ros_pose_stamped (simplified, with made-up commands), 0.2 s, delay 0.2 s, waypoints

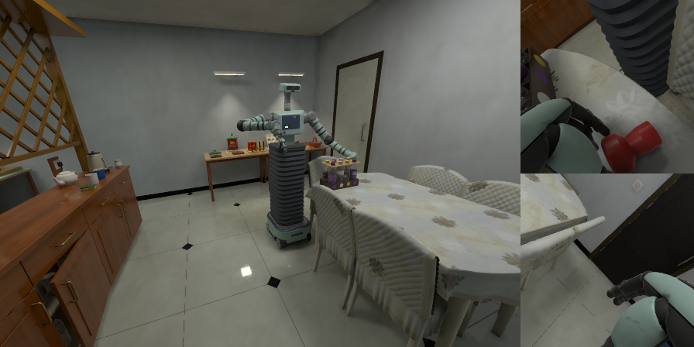R 468 -275 383, 0 0 -100, 100 0 0, 81, tips 13 -10 103, 18 89 104, 3 90 105. L 307 457 29, -20 23 -95, -5 97 24, 36, tips 12 -6 105, 13 -73 106, 5 -37 62. Base. Camera 1753 -873 675, -90 29 -31, 32 95 -4
right_pose: {position: {x: 0.4676, y: -0.2751, z: 0.3830}, orientation: {x: -0.708, y: -0.706, z: 0.000, w: 0.003}}
right_gripper: {position: 0.0806}
right_thumb: {thumb_x: 0.0126, thumb_y: -0.0103, thumb_z: 0.1033}
right_index: {index_x: 0.0178, index_y: 0.0890, index_z: 0.1043}
right_middle: {middle_x: 0.0034, middle_y: 0.0896, middle_z: 0.1053}
left_pose: {position: {x: 0.3068, y: 0.4572, z: 0.0291}, orientation: {x: 0.038, y: -0.987, z: -0.118, w: 0.099}}
left_gripper: {position: 0.0360}
left_thumb: {thumb_x: 0.0124, thumb_y: -0.0061, thumb_z: 0.1049}
left_index: {index_x: 0.0125, index_y: -0.0725, index_z: 0.1055}
left_middle: {middle_x: 0.0051, middle_y: -0.0368, middle_z: 0.0624}
base: {forward: 0.0000, left: 0.0000, turn_left: 0.000}

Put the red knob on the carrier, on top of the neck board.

right_pose: {position: {x: 0.4678, y: -0.2756, z: 0.3828}, orientation: {x: -0.707, y: -0.707, z: 0.000, w: 0.001}}
left_pose: {position: {x: 0.3072, y: 0.4566, z: 0.0302}, orientation: {x: 0.034, y: -0.988, z: -0.120, w: 0.097}}
left_gripper: {position: 0.0297}
left_thumb: {thumb_x: 0.0124, thumb_y: -0.0090, thumb_z: 0.1049}
left_index: {index_x: 0.0126, index_y: -0.0661, index_z: 0.1055}
left_middle: {middle_x: 0.0051, middle_y: -0.0368, middle_z: 0.0625}
base: {forward: -0.0004, left: 0.0007, turn_left: 0.000}
